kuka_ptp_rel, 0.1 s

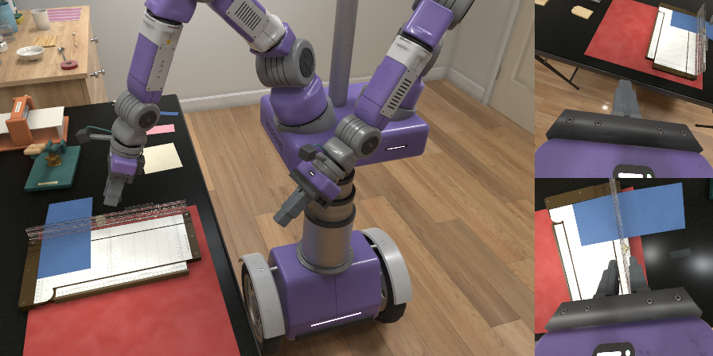R joints 45 20 -35 121 165 1 32, 124 -617 114, 0 -41 -91, -100 0 0, 22. L joints -37 58 6 111 145 18 -8, 349 -283 152, 16 -74 -65, -98 -17 -5, 0. Torso joints 204. Camera 1003 -517 762, -77 24 -59, 29 96 1

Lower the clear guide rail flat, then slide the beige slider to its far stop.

R: PTP_REL {A1 -0.95, A2 2.24, A3 -1.39, A4 -0.33, A5 -9.21, A6 1.70, A7 10.34}
L: PTP_REL {A1 0.08, A2 -0.27, A3 0.07, A4 0.21, A5 -0.05, A6 -0.02, A7 0.02}
SET_torso({t1 -1.1})
